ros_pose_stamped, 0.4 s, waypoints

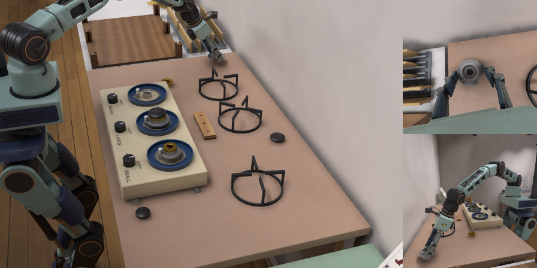R 731 391 45, 50 8 -86, 16 -99 0, 71. Base. Camera 181 -1383 966, 22 78 -59, 96 -26 0
pose: {position: {x: 0.7312, y: 0.3909, z: 0.0450}, orientation: {x: -0.962, y: -0.079, z: -0.261, w: 0.022}}
gripper: {position: 0.0713}
base: {forward: 0.0000, left: 0.0000, turn_left: 0.000}

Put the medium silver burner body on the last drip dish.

pose: {position: {x: 0.6301, y: 0.3067, z: 0.0872}, orientation: {x: -0.964, y: 0.063, z: -0.259, w: -0.014}}
gripper: {position: 0.0620}
base: {forward: 0.0000, left: -0.0003, turn_left: 0.000}
